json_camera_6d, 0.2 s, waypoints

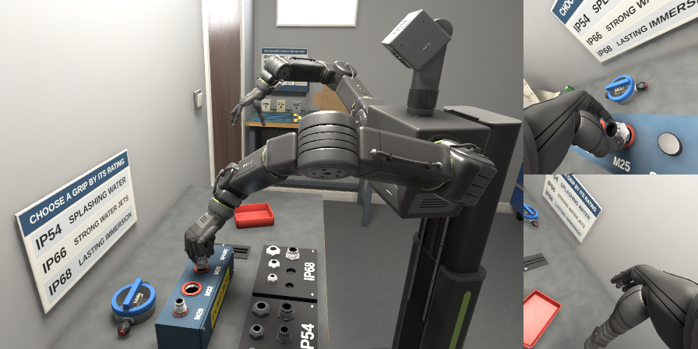R -43 -173 1156, -1 93 37, -99 3 -10, 81, tips 13 -10 103, 18 89 104, 3 90 105, -11 90 102, -24 88 86. L -145 194 811, -1 93 38, 83 -20 52, 11, tips 12 -22 104, 13 -54 105, 5 -38 53, -8 -35 48, -18 -34 43. Base. Camera 590, 1 -93 -38
{"right": {"position": [-0.043, -0.173, 1.156], "rotation": [0.102, 0.374, -0.922, -0.995, 0.032, -0.097], "gripper": 0.081, "thumb": [0.013, -0.010, 0.103], "index": [0.018, 0.089, 0.104], "middle": [0.003, 0.090, 0.105], "ring": [-0.011, 0.090, 0.102], "little": [-0.024, 0.088, 0.086]}, "left": {"position": [-0.145, 0.194, 0.811], "rotation": [-0.560, -0.317, 0.765, 0.828, -0.202, 0.522], "gripper": 0.011, "thumb": [0.012, -0.022, 0.104], "index": [0.013, -0.054, 0.105], "middle": [0.005, -0.038, 0.053], "ring": [-0.008, -0.035, 0.048], "little": [-0.018, -0.034, 0.043]}, "base": [0.000, 0.000, 0.000]}

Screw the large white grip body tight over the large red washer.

{"right": {"position": [-0.043, -0.173, 1.156], "rotation": [0.102, 0.374, -0.922, -0.995, 0.032, -0.097], "gripper": 0.081, "thumb": [0.013, -0.010, 0.103], "index": [0.018, 0.089, 0.104], "middle": [0.003, 0.090, 0.105], "ring": [-0.011, 0.090, 0.102], "little": [-0.024, 0.088, 0.086]}, "left": {"position": [-0.146, 0.203, 0.814], "rotation": [-0.560, -0.317, 0.765, 0.828, -0.202, 0.522], "gripper": 0.000, "thumb": [0.013, -0.034, 0.101], "index": [0.015, -0.041, 0.101], "middle": [0.005, -0.037, 0.053], "ring": [-0.009, -0.034, 0.048], "little": [-0.017, -0.034, 0.043]}, "base": [0.000, 0.000, 0.000]}
